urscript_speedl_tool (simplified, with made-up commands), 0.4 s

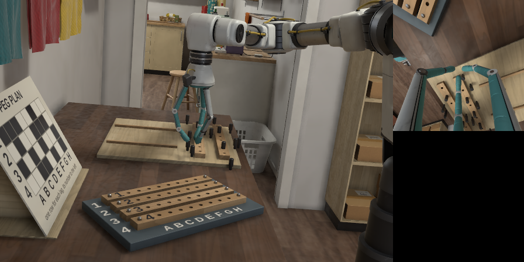R 26 371 1248, 0 100 0, -61 0 79, 21, tips 0 -17 200, 15 8 200, -15 9 199. Base. Camera 453, 2 27 96, 100 -9 0

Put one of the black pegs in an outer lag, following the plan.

speedl(in_tool([-0.028, 0.039, 0.079, 0.00, 0.00, 0.00]), a=5)
rq_move(223)
set_thumb([0.000, 0.000, 0.000])
set_index([0.000, 0.000, 0.000])
set_middle([0.000, 0.000, 0.000])
set_base([0.000, 0.000, 0.000])
